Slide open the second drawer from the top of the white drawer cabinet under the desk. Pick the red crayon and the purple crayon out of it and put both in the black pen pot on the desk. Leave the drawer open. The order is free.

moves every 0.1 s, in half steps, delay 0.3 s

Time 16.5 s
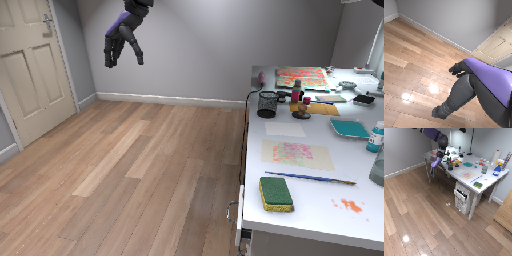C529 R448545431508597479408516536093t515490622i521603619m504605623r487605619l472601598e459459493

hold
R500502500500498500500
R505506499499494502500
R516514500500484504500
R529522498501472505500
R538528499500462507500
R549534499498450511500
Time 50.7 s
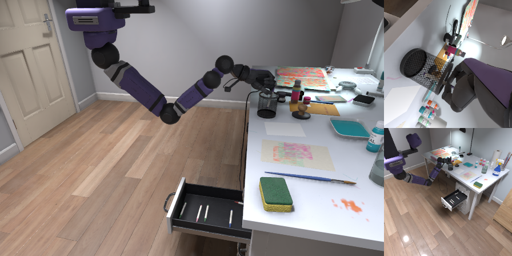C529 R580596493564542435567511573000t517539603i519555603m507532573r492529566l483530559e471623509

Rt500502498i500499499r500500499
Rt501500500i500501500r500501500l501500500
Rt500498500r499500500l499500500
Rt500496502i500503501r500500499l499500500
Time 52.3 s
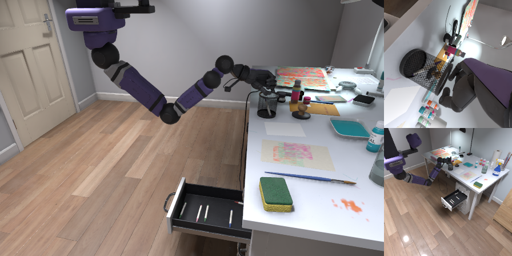C529 R580596493564542435567511573005t517530604i518565605m507536586r491531578l482532569e471623510

R498478496503502495500t500504499i500496499m500499497r500499497l501500498
R481466489507506488500t500501500i500499500m500500501r500500499l500500501
R455464478511510481500t500503499i500497499m500499498r500500497l501500499
R427478467515514479500t500500501i500501500m500501502r500501501l500500502
R408498458514516480500
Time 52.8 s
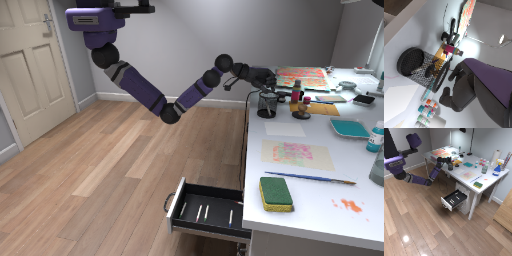C529 R580593493564541435568508573002t517532603i518563604m507536585r492531577l482532569e471622509

R401510459514516483500i500501501
R401514459513516485500
R403518455514516487500
R406526455518518489500
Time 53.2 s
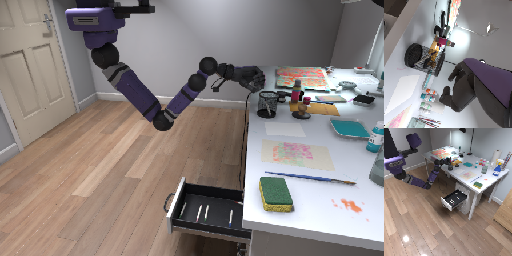C529 R563589486563538433575490565002t517533604i518564604m507536586r492532578l482532570e462630507

R411538453520520493500
R420550454523520497500
R433562452525518501500
R447574451529518503500
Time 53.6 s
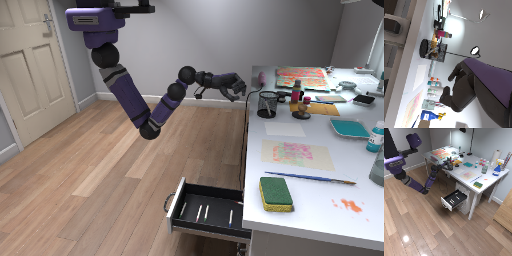C529 R543594476558541430581475553002t517532604i518564605m507537587r492532578l482532571e447640505

R462586455531518506500
R476592461532516512500
R487594462532514512500
R493594461532512512500
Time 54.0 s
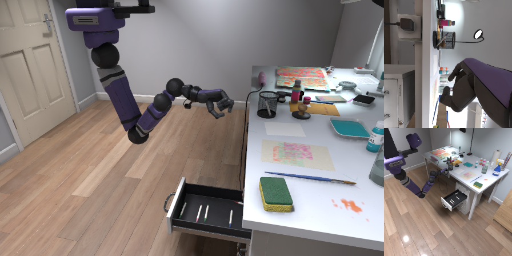C529 R529609466549555432587467536002t517532604i518564605m507537587r492532578l482532571e432647506

R494598466534512513500
R495594465534514513500
R497592466531514514500
R497588466531514514500
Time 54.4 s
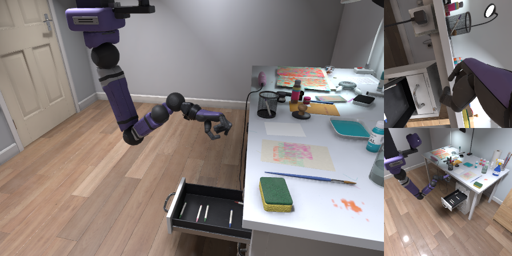C529 R525633458535576446594469516002t517532604i518564605m507537587r492532578l482532571e426648506

R497588468532514512500
R499586469532514512500
R501584475532512512500
R503582479532512512500
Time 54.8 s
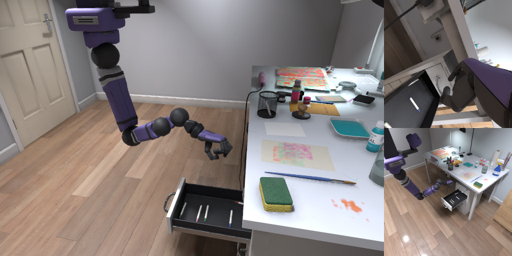C529 R524650452524589461597475502002t517532604i518564605m507537587r492532578l482532571e426648504

R509580484531512514500
R514578492532510516500
R516572496532508516500
R518568497532508516500
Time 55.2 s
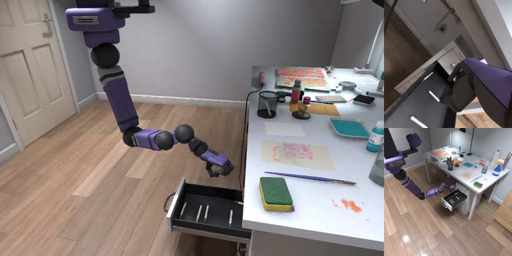C529 R524669448513598482598485487002t517532604i518564605m507537587r492532578l482532571e428646499

R520562502531506518500
R520554505528504519500
R517542503523504516500
R511526502516504512500
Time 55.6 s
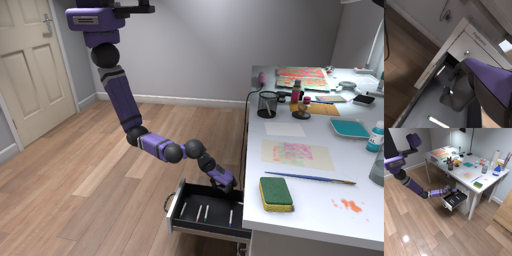C529 R527685448500600506598502479002t517532604i518564605m507537587r492532578l482532571e435641491

R503514502509502508500
hold
hold
hold
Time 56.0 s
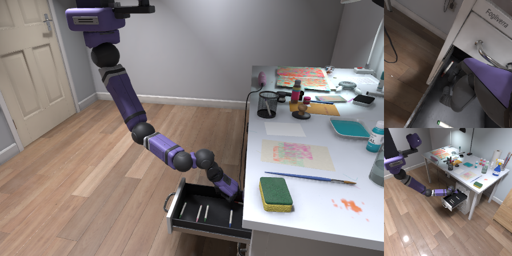C529 R530692449489597521596515478002t517532604i518564605m507537587r492532578l482532571e443634484

Rt502501503i501499501m500498500r499498500l501499500
Rm499500502
Rt503502503m499502503
Rt502502502i500499500m499502503r500499500l501499500
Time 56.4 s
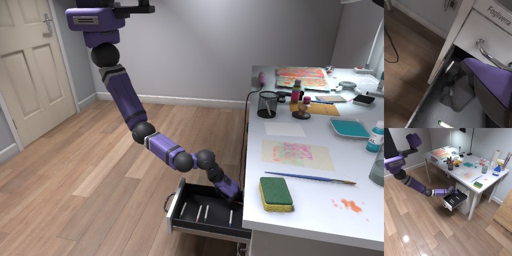C529 R530693450489597522596516478002t517532604i518564605m507537587r492532578l482532571e444633483

Rt502502502i500499501m499502503r500499500
Rt502503501m500502503r500499500l501499500
Rt502503501i500499500m500502503r500499500
Rt502502501i501499500m500502503r500499500
Rt501501502m500502503r500499500l501499500
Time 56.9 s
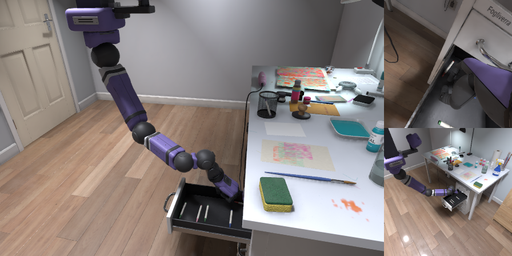C529 R530693450489597522596516478000t521535608i519563606m505538590r491530579l482530570e444633483

Ri501499501m500502503r500499500
Rt500500502i500499500m500502503r500499500
Rt500499502i501499500m500502503r500499499l501500501
Ri501499501
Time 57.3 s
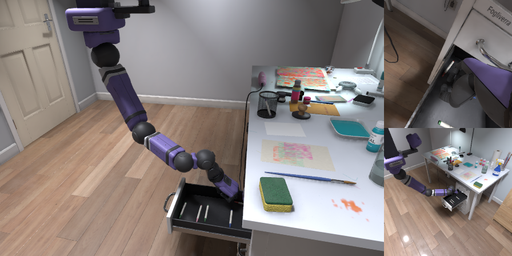C529 R530693450489597522596516478000t523537610i520561607m505540594r491528580l483529570e444633483

Rt499495504i500503505m500504505
Rt498483508i500518513m499513513
Rt497470509i502534512m499530521r500501500l500501500
Rt496464506i503536506m499550521l500501498
Rt497473503i503523500m502541513r500502496l499503501
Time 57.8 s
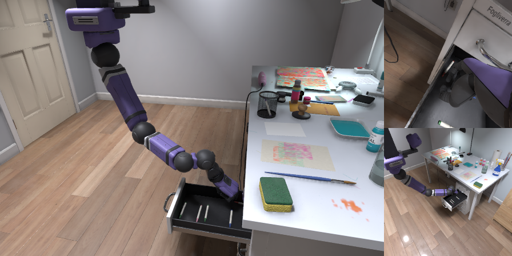C529 R530693450489597522596516478004t522534614i521563611m506545600r491528580l483528570e444633483

Rt498484500m502526503r500502497l499503501
Rt499491499i500504499m502514499r500502500l500501501
Rt497495499m501510499r500501500l500501500
Rt497502499i500496501m500498499l500501501
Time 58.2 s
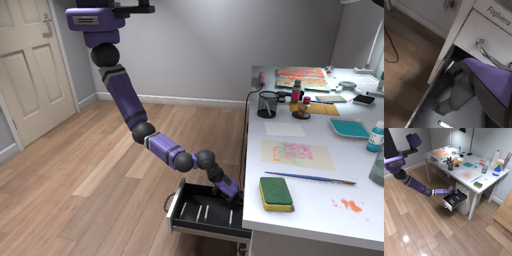C529 R530693450489597522596516478085t518497623i524601620m505593624r491529579l483530570e444633483

R507504500t498505500i500496501m500495500
R516508500501500498500t499505500l500501501
R531510499t500504500
R538512499499500497500i500498501m500499500
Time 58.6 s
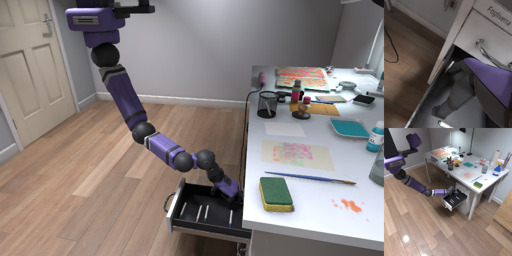C529 R530693449489597522596516478092t515493622i524600620m506601623r491531579l482532570e444633483

R536512498499500497500
R523510500
R510504499
hold
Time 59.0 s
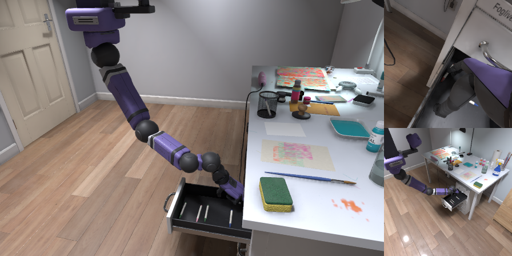C529 R536695449490597522597515479084t515498622i524598621m506597623r491531579l482532570e448630482

R500500500
hold
R500502500498500499500
R502506504488498500500
R503512506481498505500
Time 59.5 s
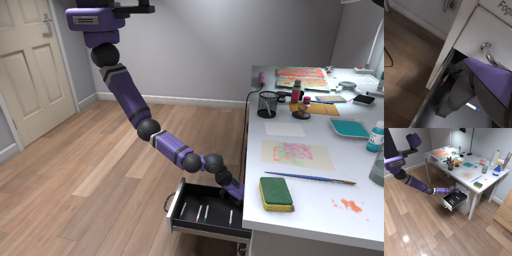C529 R539696449490597522597514479083t515498622i524597621m506597623r491531579l482532570e450628482

R501514510486498504500
R501512503
R498508496497498501500
R495506497497498501500
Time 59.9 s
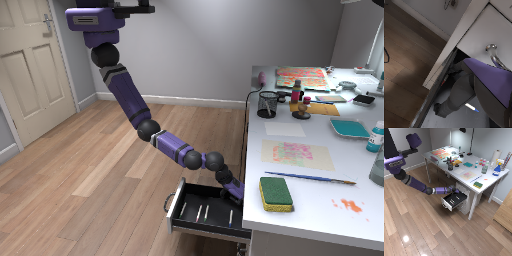C529 R539698450489598514597514478083t515498622i524597621m506597623r491531579l482532570e450631486

R487506502496496500500
R481504501495492501500
R473504498492486502500
R469504498491484504500
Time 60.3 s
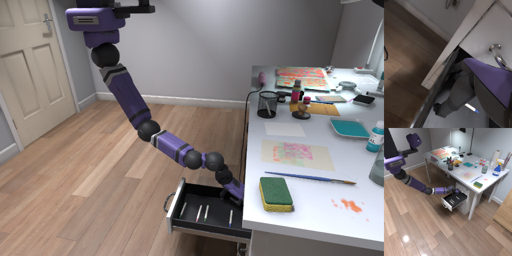C529 R539699449489599511597513479083t515498622i524597621m506597623r491531579l482532570e449632487

R464504498489480503500
R461504496487476502500
R459502490489472503500i500499500
R461502487492468502500
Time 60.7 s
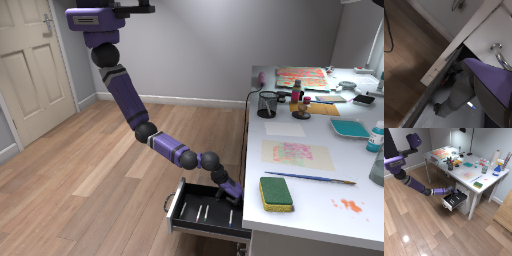C529 R533699449488599503599513489084t515498622i524597621m506598623r491531579l482532570e445635489

R465502480493466500500
R469502477495466501500
R474502480496468502500i499498501m501499501
R481502482497472501500
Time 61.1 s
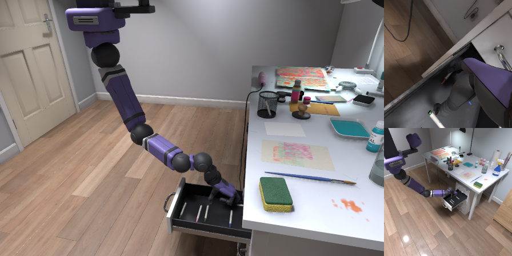C529 R526699446488599492599513509084t515498622i524597621m506597623r491531579l482532570e441637488

R481504485499476502500
R482504487499480502500i499498500
R485504489499484502500
R488504493499488502500
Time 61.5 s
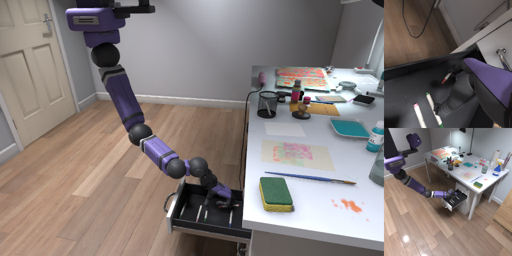C529 R521699442491599487594513530084t515498622i524597621m506598623r491531579l482532570e440634482

R490504497501490503500m501498500
R494504499i499498501
R496504500
R497504501499500502500i499499500m501498500
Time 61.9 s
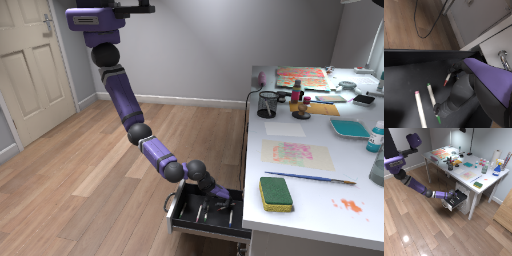C529 R519699440493599485590513541084t515498622i524596621m506598623r491531579l482532570e441631478

Ri500499500
Rm501498500
hold
Ri499498500m501498500
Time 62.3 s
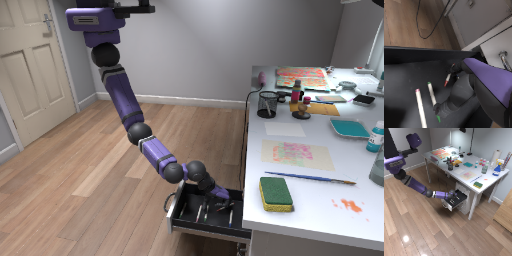C529 R519699439493599485590513543083t515498622i524596622m506598623r491531579l482532570e441630476

hold
Ri499497500m500498500
Ri499495501
Ri499493501
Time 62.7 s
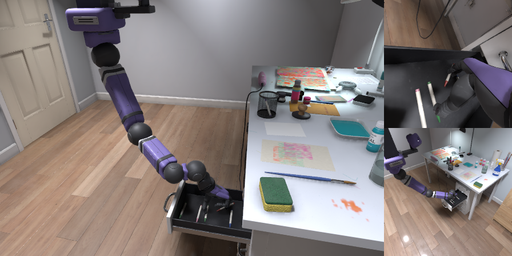C529 R519699439493599485590513543083t515498622i524595621m507597623r491531579l482532570e441630476

Ri499493502
Ri499494501
Ri499497500
Ri499499500
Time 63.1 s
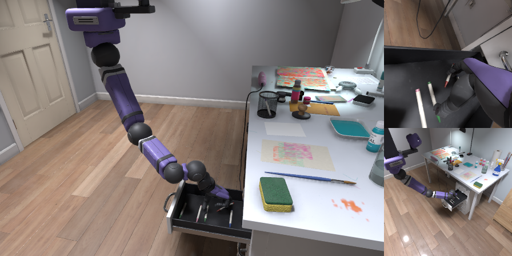C529 R519699439493599485589513543080t515498622i523590622m506597623r491531579l482532570e441630476

hold
Ri499499500
Ri499501500m501499501
R498494499
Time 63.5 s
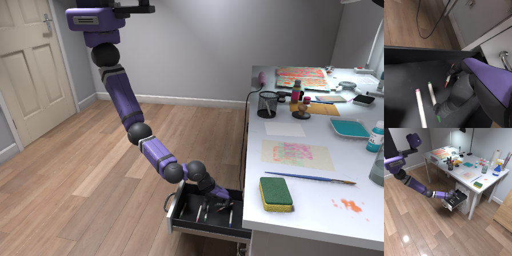C529 R519699439493599485589513543079t515498622i523588623m506597623r491531579l482532570e441630476

R498482499502506501500
R503474499503514499500i500501499
R504478500504526498500i500502499m501500500
R506486501505534496500i500503499
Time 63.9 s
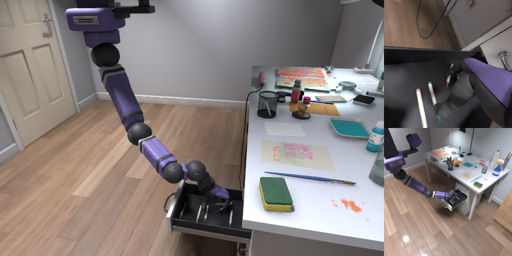C529 R518698439492599485590513542079t515498622i523588623m506597623r491531579l482532570e441630476

R505492503505538496500i499500500
R506492501505538496500
R506492501506538497500i499498501m501500499
R504492500506538497500i500498501
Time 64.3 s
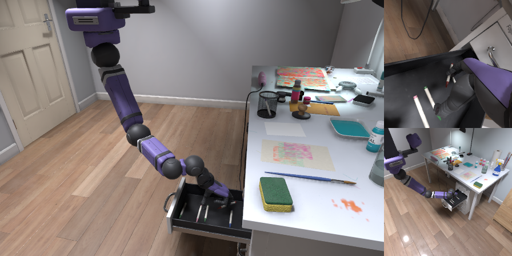C529 R519694440492599490597510524080t515498622i523590622m506597623r491531579l482532570e439633479

R505492499505538496500i500499500
R506492501505538496500i500502499
R504492500505538496500i500506499
R504494500505532496500i501508499m499500500
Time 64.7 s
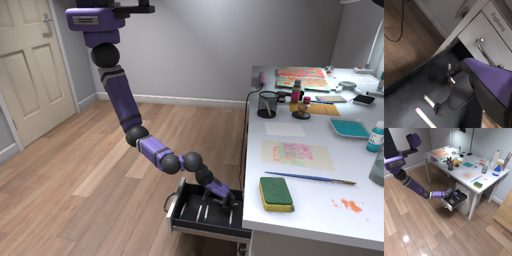C529 R520692440492600497600508496079t515498622i523587623m507597623r491531579l482532570e436638485

R502496501502522497500i501507499
R502498501501512498500
hold
hold
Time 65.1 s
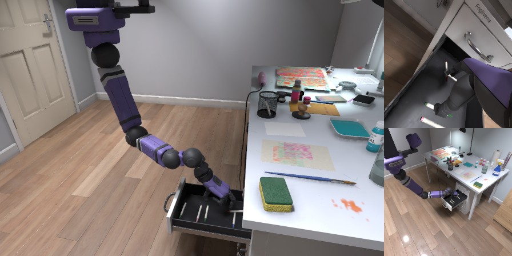C529 R521691440495600502596505471082t515498622i523594622m507597622r491531579l482532570e434641491

hold
hold
Rm500499500
Rt500498500i498502499m499488500
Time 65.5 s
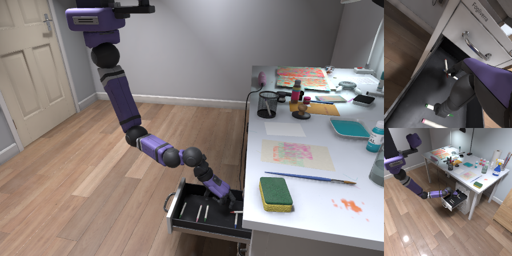C529 R522691440496600502595505468083t515498622i524596621m506597622r491531579l482532570e434642493

Rt500495500i495505498m498469493
Rt500493500i494506498m499449476
Rt500494500i494505498m501455468
Rm502472472
hold
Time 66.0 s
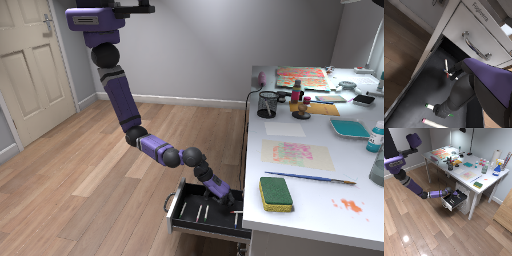C529 R522691440496600502595505468077t515495622i520600620m505575619r491531579l482532570e434642493

hold
Rm500499498
R500500500500502500500t500508500i500493502
R500502500501508498500t500512500i500489503
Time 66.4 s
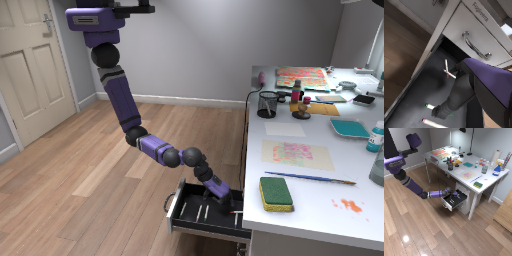C529 R522691440496600502595505468065t515490622i516603619m507537588r491531579l482532570e434642493

R500504500500514496500t500511500
R500506500501522494500t500509497i500493501
R502508501502528492500t500510490i499491495
R502510501502532492500t500510487i501486484
R502510501502534492500t501511487
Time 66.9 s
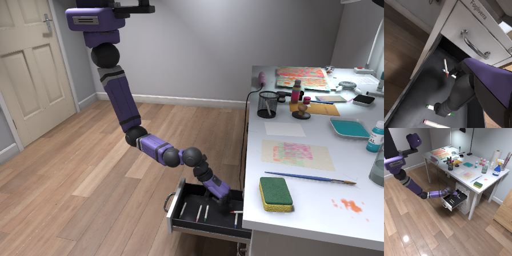C529 R522691440497600503593504463049t515501622i516594621m506536587r491531579l482532570e433643495

R502512501502534492500t501512491i501491489
R503512499501534494500t501512494i501491496
R502512501501534494500t501511497i501490499
R503512502502534497500t501508499
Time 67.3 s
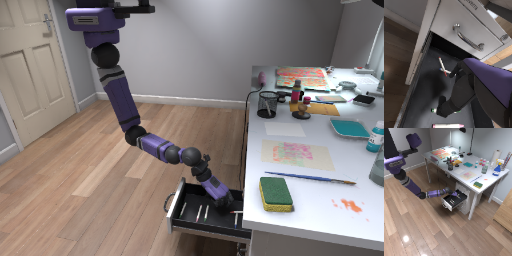C529 R522693440504600505582500443029t516514610i516579609m506536587r491531579l482532570e430646501

R502512501501536498500t500504499i501495498m500500498r500500497l501500499
R504512500501536498500t500498500i500497500m499500500r500500499l500500501
R503512502500532500500t500499500i500496500m500500501l500500501
R502508501499526502500t500501500m500500501
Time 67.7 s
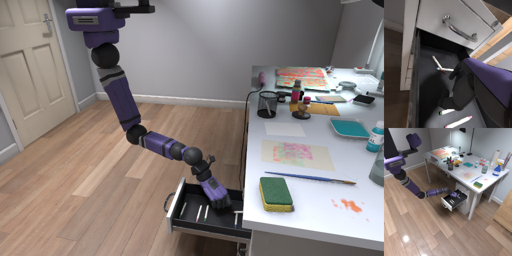C529 R523696440509599505565498424010t517527604i517569605m506536587r491531579l482532570e431647506

R502506501499518502500t500504500
R500504500499512502500
Rt501507497i502492496m500499498r500500497l501500498
R500500500t500501500i500499500m500501500r500500499l501501500
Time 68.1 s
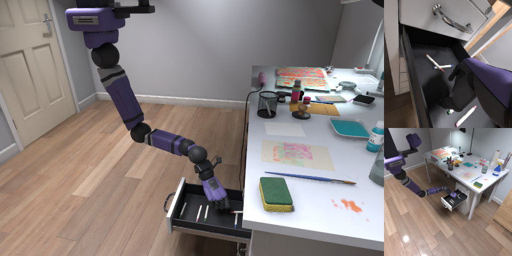C529 R523698441511599503546498411007t517528604i518565605m506536587r491531578l482532570e436646508

Rt500503499i500496498m500500499r500500499l501500500
Rt500498502i499504502m500501501r500500501l500500502
R503500499t500499501m500500501l500500501
R506500497500504500500
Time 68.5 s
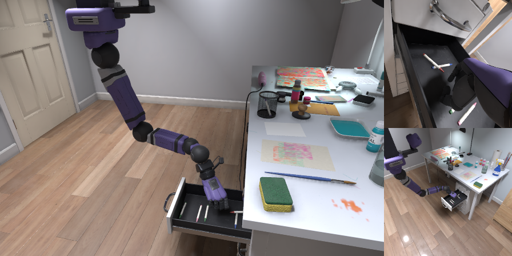C529 R523699441510599502541498409000t518534602i519560603m506536586r491531577l482532569e437645508

R514500492496510500500i500501500
R525502489494518499500
R534502485492524498500
R539502481490530497500
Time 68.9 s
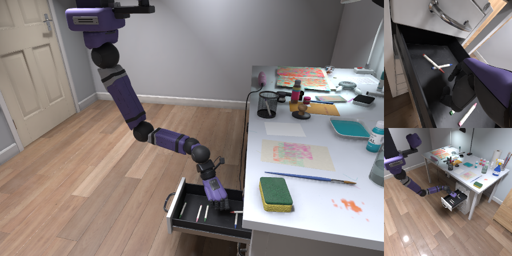C529 R524699440510599502539498408002t518532604i518564605m506536587r491531579l482532570e438645508

R539500481489530498500
R535500483489526498500
R527500486492520498500
R515500490496514500500
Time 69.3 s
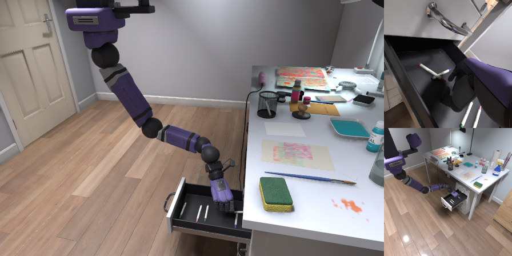C529 R531699436512599494521491403002t518532604i518563605m506536587r491531579l482532570e449639507

R507500495497508501500
hold
hold
hold
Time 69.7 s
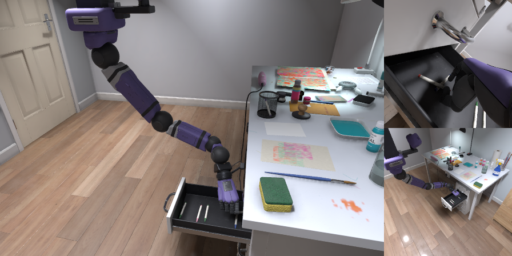C529 R536699433511599487508486401002t518532604i518563605m506536587r491531579l482532570e462630505

hold
R502506501
R502510501
R500514500
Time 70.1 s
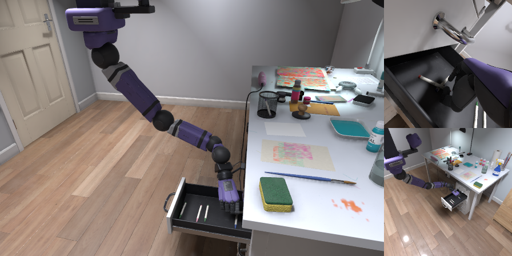C529 R536699433511599487508486401002t518532604i518563605m506536587r491531579l482532570e463629505

R500514500
R500514500
R502512501
hold
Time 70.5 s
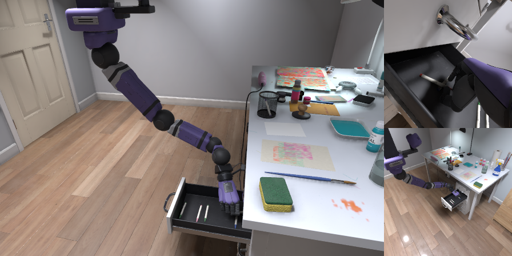C529 R537702433511599487508486401002t518532604i518563605m506536587r491531579l482532570e464629504

hold
hold
hold
Rt500505500i501495499
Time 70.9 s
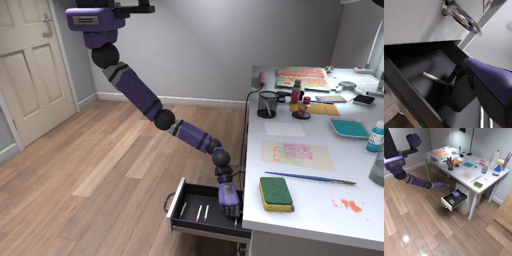C529 R537703433511599487508486401002t518532604i518563605m506536587r491531579l482532570e464628504

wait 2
Rt500502500i500496499
Ri500496499
Rt500502500i500496499
Rt500500499i500499500m500500499r500500499
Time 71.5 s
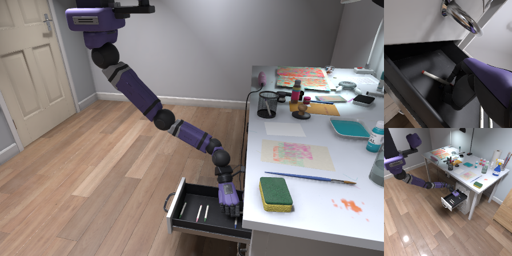C529 R537704434511599487508486401000t518537604i519559604m506536587r491531579l482532570e464628504

Rt500502497i500498499m500498496r500499496l501500497
R500498500l502499496
R500494500t501505498i501496498m500498496r500499496
R497488501m500498496r500499496l502499496
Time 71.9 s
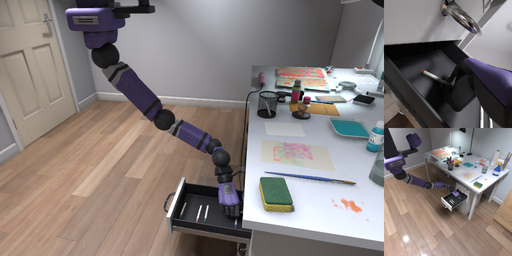C529 R537704433511599487508486401000t517537604i519556603m506536586r491531578l482532570e464628504

R493480500m500498496r500499496l501499496
R479474504m500499496r500499496
R460470509m500499496r500499496l501500497
R454472512m500499496r500499496
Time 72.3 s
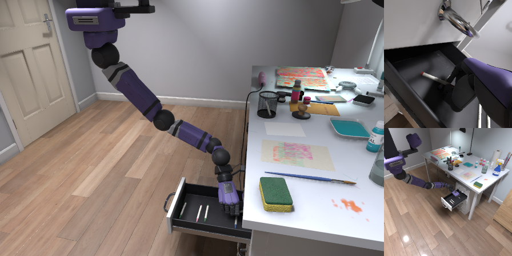C529 R536702434511599487508486401000t518538603i520556603m507533581r491530574l483531565e464628504

R462480510
R481488505m500500497r500500496l500501499
hold
hold
